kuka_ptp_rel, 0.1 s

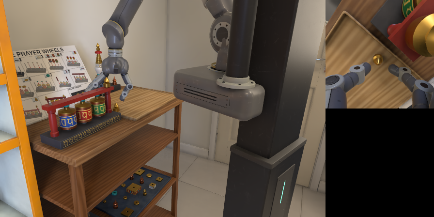R joints 1 34 20 115 -26 37 -38, 536 145 77, 3 4 -100, 53 85 5, 36, tips 0 -31 176, 30 125 157, 0 28 178, -30 125 157. Torso joints 833. Base. Camera -381 669 396, 71 -62 -34, -65 -76 2

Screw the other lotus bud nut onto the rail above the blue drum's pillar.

PTP_REL {A1 -0.22, A2 0.83, A3 -0.38, A4 -0.21, A5 -0.15, A6 -0.70, A7 0.33}
GRIP(35.3)
